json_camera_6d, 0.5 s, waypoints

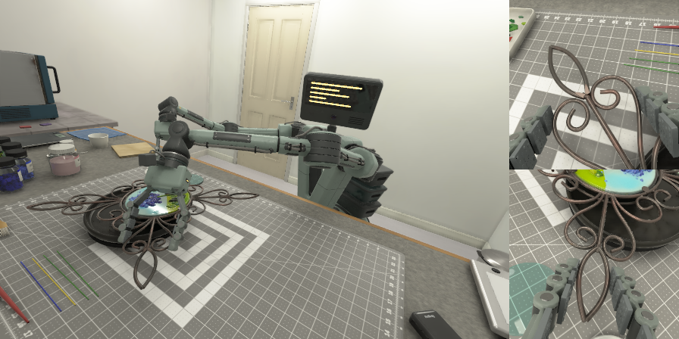R -306 -19 808, 11 93 -35, -97 1 -26, 35. L -212 144 468, -15 92 -37, -99 -13 8, 90. Camera 403, 11 -92 -39
{"right": {"position": [-0.306, -0.019, 0.808], "rotation": [0.237, -0.368, -0.899, -0.966, 0.011, -0.260], "gripper": 0.035}, "left": {"position": [-0.212, 0.144, 0.468], "rotation": [-0.024, -0.380, -0.925, -0.988, -0.132, 0.080], "gripper": 0.090}}

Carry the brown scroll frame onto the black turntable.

{"right": {"position": [-0.338, -0.010, 0.822], "rotation": [0.198, -0.366, -0.909, -0.978, -0.008, -0.210], "gripper": 0.000}, "left": {"position": [-0.260, 0.151, 0.477], "rotation": [-0.043, -0.396, -0.917, -0.980, -0.162, 0.116], "gripper": 0.080}}
